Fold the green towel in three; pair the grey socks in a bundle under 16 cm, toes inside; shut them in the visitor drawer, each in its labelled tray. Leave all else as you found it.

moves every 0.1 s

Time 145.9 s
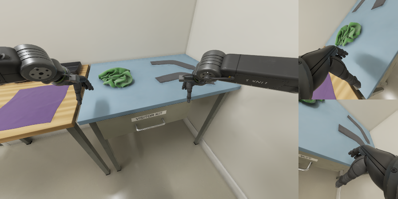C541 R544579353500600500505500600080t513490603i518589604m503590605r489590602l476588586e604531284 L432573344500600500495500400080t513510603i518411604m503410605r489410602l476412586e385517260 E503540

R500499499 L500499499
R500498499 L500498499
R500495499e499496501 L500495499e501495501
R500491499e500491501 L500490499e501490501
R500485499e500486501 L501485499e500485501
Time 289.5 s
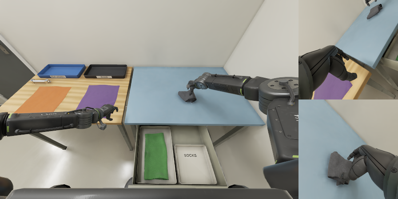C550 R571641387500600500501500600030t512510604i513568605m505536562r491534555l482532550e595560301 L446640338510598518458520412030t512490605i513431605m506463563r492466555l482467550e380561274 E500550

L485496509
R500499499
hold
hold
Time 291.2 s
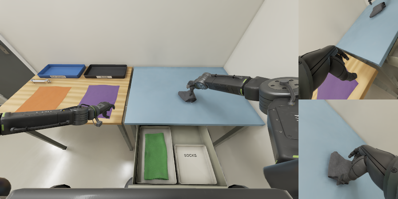C550 R571640386500600500501500600051t512498604i513583603m504541576r491533564l482531553e595560301 L442639341509598519458521412030t512490605i513431605m506463563r492466555l482467550e379560272 E500550

Rt500467485i505533485m498562525r496560537l495537538
Rt499477486m499559508r499568519l491568518
Rt500488490r500550499l491563497
Rm501518493r501526490l495539482
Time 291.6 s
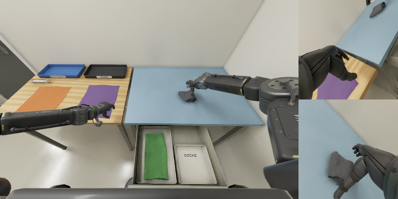C550 R571641386500600500501500600080t512470590i518609590m503605594r489602593l473597579e595560301 L442639341509598519458521412030t512490605i513431605m506463563r492466555l482467550e379560272 E500550

Rm501508496r500512493l500513488
R502502500t501502502i500497502m500501500r500504498l502503496
R509514505t500503503i500498502
R515527509t500502502i500498502m500498502
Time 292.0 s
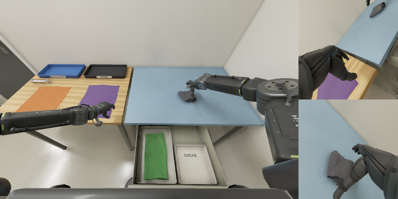C550 R572642387500600500501500600080t513470591i518608591m503608592r489609589l474603572e594562302 L442639341509598519458521412030t512490605i513431605m506463563r492466555l482467550e379560272 E500550

R516537510501501500500t500503502i500499501
R513539507t500508506i500496503m500498501
R508537503t500501501i500499501m500499500
R504533501t500498499l501499502
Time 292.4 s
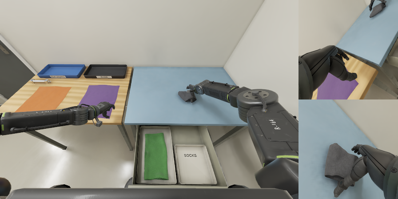C550 R577657390500600500501500600080t513475594i518606593m503607593r489608590l475603572e587573303 L442639341509598519458521412030t512490605i513431605m506463563r492466555l482467550e379560272 E500550

R501530500i500502499m500501500
R500526499l500500501
R500517498t500499499l500501499
hold
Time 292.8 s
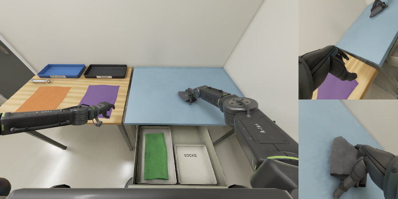C550 R577665391500600500501500600080t513472592i518607592m503608593r489608590l475603573e580583303 L442639341509598519458521412030t512490605i513431605m506463563r492466555l482467550e379560272 E500550

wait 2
L501500500
Rt500503503i500496503m500496503r500497502l501497504
R500499498t500508506i500490507m500491507r500492507l502492508
R500498498t500512508i500487509m500488509r500489508l501489510
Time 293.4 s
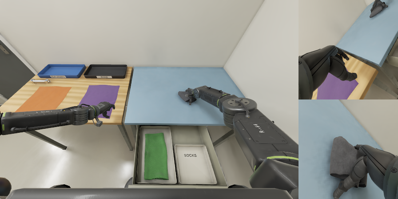C550 R577665391500600501502499600080t513472593i518604595m504608594r489605592l476600576e580584303 L442640341509598519458521412030t512490605i513431605m506463563r492466555l482467550e379560273 E500550

R500497497i500487509m500487509r500489508l501490509
R500498496i500486507m500484508r500487507l500490507
R500498496t500506504i500483506m500483507r500488504l500490506
R500498496t500506503i500484504m500483505r500488502l500490506
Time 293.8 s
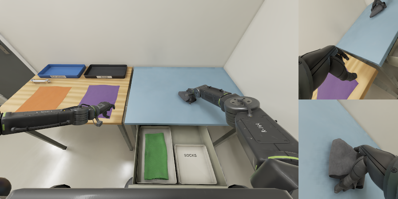C550 R578663392500600502502498600080t513482599i518592603m504599601r489590602l476587586e581582303 L442640341509598519458521412030t512490605i513431605m506463563r492466555l482467550e379560273 E500550

R500499496t500506504m500484504r500489501l500494503
R500499496498500500500t500509503m500485502r500488500
R500499496t500513504i500490501r500487500l501495502
Rt500514502i500486500r500488500l500492502
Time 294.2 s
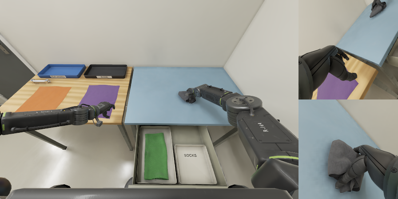C550 R578662392500600502502498600080t513488602i518582605m504588604r489577602l477579590e582581303 L442640341509598519458521412030t512490605i513431605m506463563r492466555l482467550e379560273 E500550

R500500496t500513501i500486500m500490501r500488500l500488501
R500500496t500510500i500487500m500487501r500488500l500488500
Rt500511500i500487501m500487501r500488500
Rt500513500i500488500m500488500r500489500l500493499
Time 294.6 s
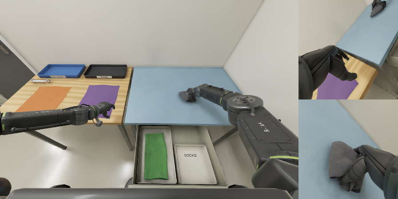C550 R577662391500600501502499600055t513502604i518566605m504575605r489561602l477564592e582580303 L442640341509598519458521412030t512490605i513431605m506463563r492466555l482467550e379560273 E500550

Rt500512500i500488500m500488500r500495500
Rt500511500i500493500m500488500r500496500l500495500
Rt500511500i500494500m500488500l500495500
Rt500512500i500494500m500490500
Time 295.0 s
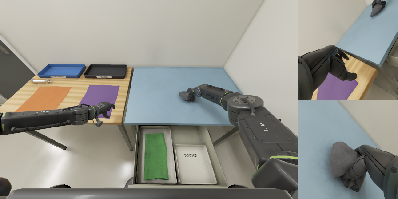C550 R577662391500600501502499600033t513514605i518560606m504560605r489555602l477558592e583580303 L442640341509598519458521412030t512490605i513431605m506463563r492466555l482467550e379560273 E500550

Rt500511500m500495500
Rt500506499i500494499r500496500l500496500
Rt501514496i500488497m500495498r500493500l500493500
Rt502522493i499484495m500492497l500493500
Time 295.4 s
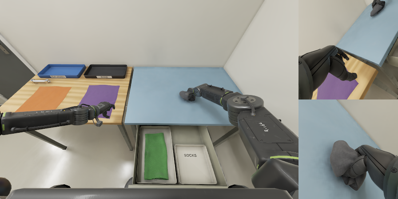C550 R577662391500600500502500600020t513521604i518554605m504555605r489551603l477553592e583580303 L442640341509598519458521412030t512490605i513431605m506463563r492466555l482467550e379560273 E500550

Rt502522493i499486496
Rm500495499
Rt501513496r500497500l500498500
Rt501509497i500494498l500498500
Rt500506499i500495499m500497500r500496499l500497500
Rt500503499i500497500m500498500l500497500
